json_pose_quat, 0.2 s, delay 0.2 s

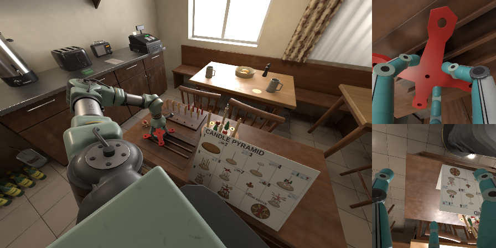R 402 -204 391, 0 0 -100, 0 100 0, 142, tips 0 -82 147, 71 41 147, -71 41 147. L 315 566 58, 0 0 -100, 33 -94 0, 50, tips 0 23 143, 35 -14 146, -35 -13 146. Base. Head 48 44. Camera 80 63 668, 48 53 -70, 74 -67 0
{"right": {"position": [0.402, -0.204, 0.391], "rotation": [0.001, 0.000, -1.000, 0.000], "gripper": 0.142, "thumb": [0.000, -0.082, 0.147], "index": [0.071, 0.041, 0.147], "middle": [-0.071, 0.041, 0.147]}, "left": {"position": [0.315, 0.566, 0.058], "rotation": [0.001, 0.986, 0.169, 0.002], "gripper": 0.050, "thumb": [0.000, 0.023, 0.143], "index": [0.035, -0.014, 0.146], "middle": [-0.035, -0.013, 0.146]}, "base": [0.000, 0.000, 0.000], "head": [0.834, 0.775]}

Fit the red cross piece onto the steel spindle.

{"left": {"position": [0.314, 0.566, 0.064], "rotation": [0.001, 0.986, 0.169, 0.001], "gripper": 0.035, "thumb": [0.000, 0.021, 0.142], "index": [0.015, -0.010, 0.141], "middle": [-0.014, -0.009, 0.141]}}
